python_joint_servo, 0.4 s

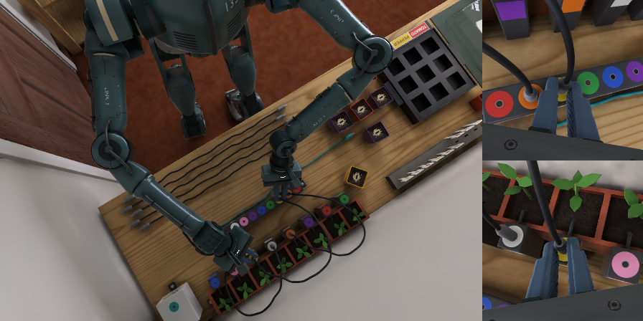R joints 85 19 -95 51 95 -42 -8, 712 -91 101, 51 39 -77, 61 -79 1, 11. L joints 91 25 -113 96 45 -52 81, 576 57 56, 63 -16 -76, -23 -97 1, 11. Torso joints 372. Base. Camera 563 -93 1040, -13 7 -99, 34 94 2
right.servo_j([1.484, 0.336, -1.659, 0.893, 1.666, -0.741, -0.138])
right.gripper.move(0.011)
left.servo_j([1.597, 0.440, -1.975, 1.674, 0.793, -0.899, 1.415])
left.gripper.move(0.011)
torso.move(0.372)
base.move(0.000, 0.000, 0.000)

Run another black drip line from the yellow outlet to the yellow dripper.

right.servo_j([1.448, 0.296, -1.659, 0.817, 1.686, -0.766, -0.184])
right.gripper.move(0.000)
left.servo_j([1.560, 0.410, -1.990, 1.616, 0.832, -0.882, 1.387])
left.gripper.move(0.000)
torso.move(0.370)
